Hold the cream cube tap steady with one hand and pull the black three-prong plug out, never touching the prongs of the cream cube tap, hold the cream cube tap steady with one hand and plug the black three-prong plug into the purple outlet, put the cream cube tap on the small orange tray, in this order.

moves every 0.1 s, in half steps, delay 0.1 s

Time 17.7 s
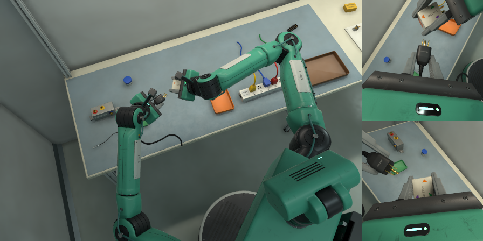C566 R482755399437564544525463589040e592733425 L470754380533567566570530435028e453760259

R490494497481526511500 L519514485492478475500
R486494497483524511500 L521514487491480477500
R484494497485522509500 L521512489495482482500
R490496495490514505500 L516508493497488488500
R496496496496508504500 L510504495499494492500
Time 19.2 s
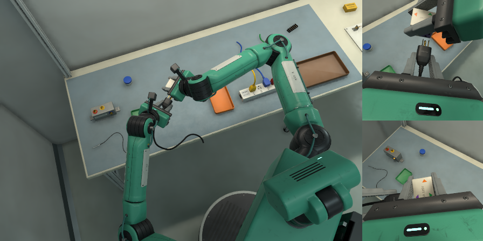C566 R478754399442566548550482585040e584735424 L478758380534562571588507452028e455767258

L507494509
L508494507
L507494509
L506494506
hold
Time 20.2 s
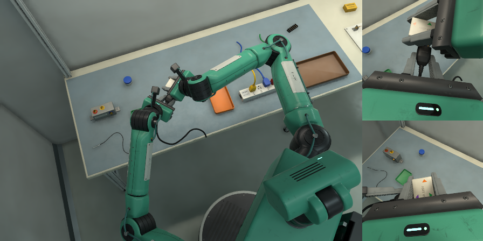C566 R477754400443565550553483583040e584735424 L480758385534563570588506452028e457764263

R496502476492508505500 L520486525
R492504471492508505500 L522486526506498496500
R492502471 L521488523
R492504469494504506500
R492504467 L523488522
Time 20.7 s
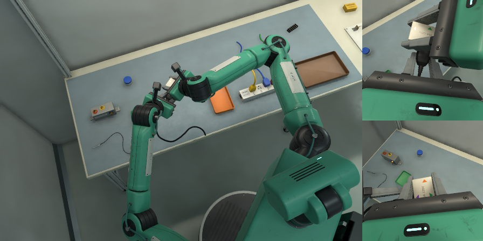C566 R478754401444565552557485581040e583736424 L481757387534564569588506452029e458764265

L521488519
R494502474496494502500 L515490509
R495500482500488496500e498496500 L508494499
R499500488502488496500e504490500 L502496494
R500498494502490496500e510496503 L499496492
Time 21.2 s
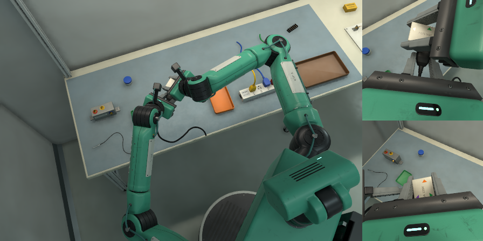C566 R477754400443565550553483583040e584735424 L481757387533562571588506453029e458765264

L499496492
hold
hold
hold
L500496494500502500512
R502498498
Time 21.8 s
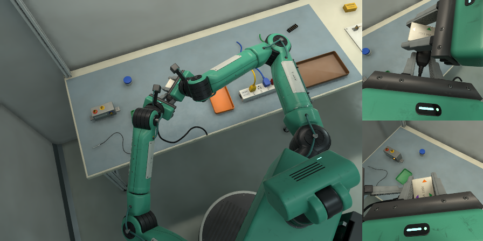C566 R477754399442566549551482584040e584734424 L481757386533561572588506453029e458766264

hold
hold
L499494492
L490478473
R504496498 L479460451
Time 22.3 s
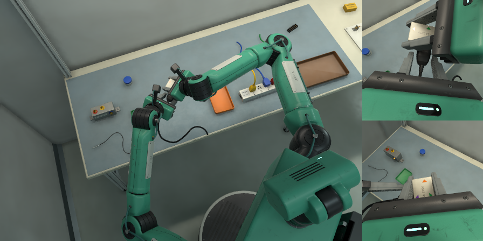C566 R477754399442566548550482585040e584734424 L480756385534561571588506453041e456765262

R524496504498496500500 L477454428
R549496513494492500500 L482456413
R573498525492490499500 L490462405
R588498532492488501500 L496470404
R592498534490486501500 L498478410
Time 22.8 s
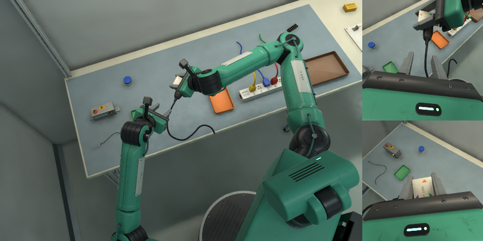C566 R489754404439568542545486588040e607734425 L475745364534561572588507453041e448764245

R592498532490486499500 L499484422e489512449
R592498532490486499500 L499492454
R592500534490486499500
R592508534490486499500 L502500498
R588518532492488499500
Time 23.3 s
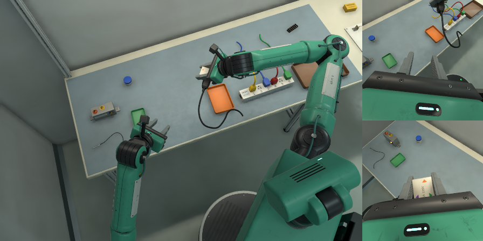C566 R515755414434571526532495594040e645729414 L475742351534561571588506453041e447765238

R578540527492490499500 L500498496
R565562522494490500500e567490452
R543580515496492500500
R523590510
R509598509498498498500
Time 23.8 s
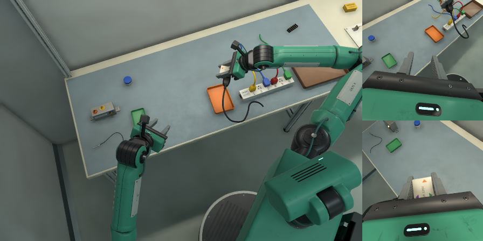C566 R532771421432572516524500597039e662726403 L475742351534561571588506453041e447765238

R501596508
R495596512
R491594513
R491596513
R493594514
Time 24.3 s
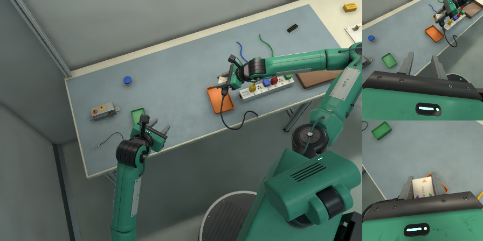C566 R531799425432572515523501597039e655728409 L475743351534561571588506453041e447765238

R493580512
R495560508
R498532502
R500508498
hold
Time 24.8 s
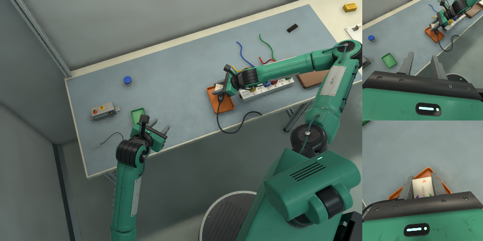C566 R530816428433572516523501597039e648731413 L475743351534561571588506453041e447765238

hold
R503518492498502500500
R505540488498504502500
R505540492
R502528494
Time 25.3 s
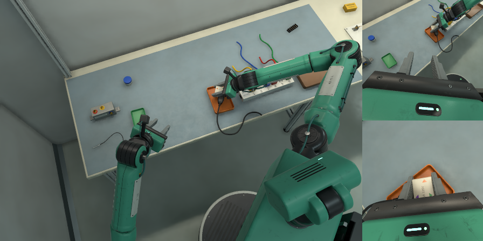C566 R530822427432572516525502597039e646732414 L475743351534561571588506453041e447765238

R500514496
hold
hold
hold
R500498498500500500500
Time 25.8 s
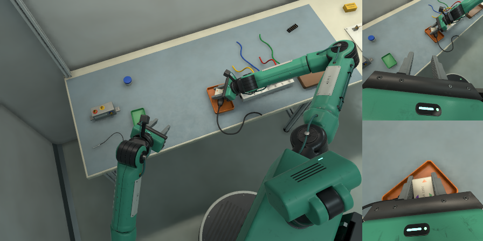C566 R530824427433572516525502597039e645733414 L475743351534561571588506453041e447765238

hold
hold
hold
R500498496500500500500
hold
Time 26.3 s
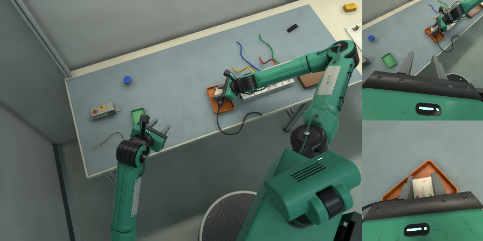C566 R530824427433572515525503597039e645733414 L475743351534561571588506453041e447765238

hold
hold
R500498498502500500513
hold
hold
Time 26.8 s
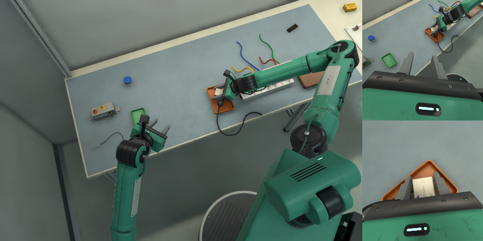C566 R530824427433572515525503597052e645733414 L475743351534561571588506453041e447765238

hold
R502494498
R512478497502500500500
R522458493
R531440490502500500500
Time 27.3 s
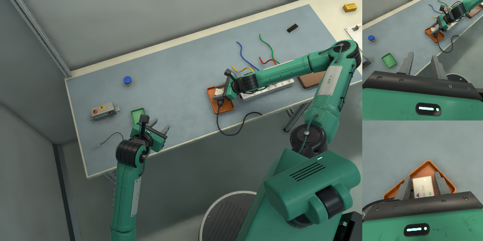C566 R533820426433572516525502597052e649731412 L475743351534561571588506453041e447765238

R537428488
R539424489
R537424488
R537422488
R535426488
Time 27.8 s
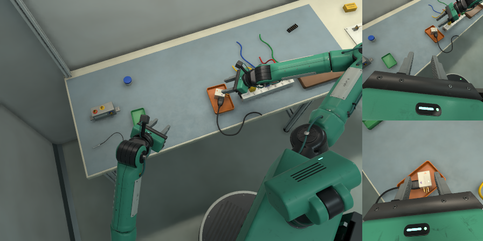C566 R542801424433572516525501597052e660722404 L475742351534561571588506453041e447765238

R523452491
hold
hold
hold
hold
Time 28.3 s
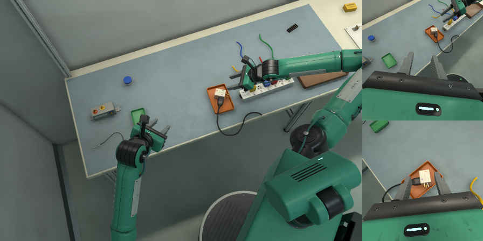C566 R545794423433572516525502597052e667716398 L475743351534561571588506453041e447765238

hold
hold
hold
hold
hold
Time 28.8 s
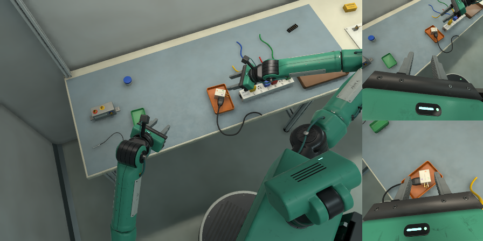C566 R546793423433572516525502597052e667716398 L475743351534561571588506453041e447765238

hold
hold
hold
hold
hold
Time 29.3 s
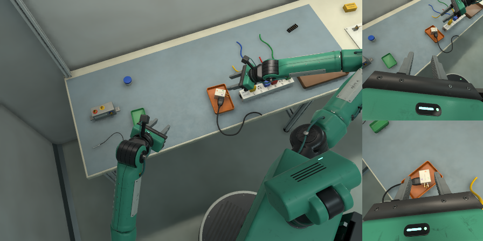C566 R546793423433572516525502597052e667716398 L475743351534561571588506453041e447765238

done
